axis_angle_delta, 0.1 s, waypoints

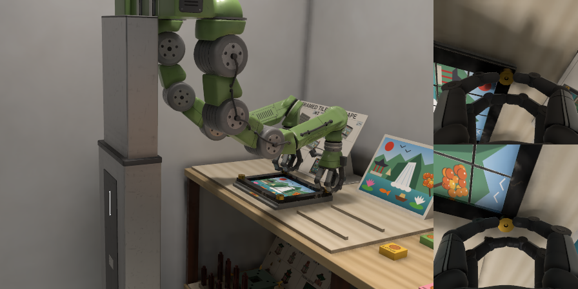R 553 -141 45, 1 0 -100, 95 30 1, 19, tips 18 -17 131, 18 18 131, -18 5 130, -18 -5 129. L 553 109 49, 1 0 -100, 96 26 1, 19, tips 19 18 130, 18 -17 130, -18 -5 126, -18 6 126. Base. Camera -561 -1414 581, 45 86 -22, 89 -46 3

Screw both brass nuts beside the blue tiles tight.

right position: 0.0 0.1 0.0; rotation: 0.47 0.40 0.79 0.4; gripper: 0.4; thumb: 0.0 0.9 -0.5; index: -0.2 -1.4 -0.7; middle: 0.0 -1.1 -0.7; ring: 0.0 1.0 -0.6
left position: -1.1 0.1 -0.7; rotation: -0.01 0.01 -1.00 30.2; gripper: 0.2; thumb: -0.1 -1.7 -1.1; index: 0.0 2.6 -1.6; middle: 0.0 1.3 -0.9; ring: 0.0 -1.4 -0.9
base: 0.0 0.0 0.0
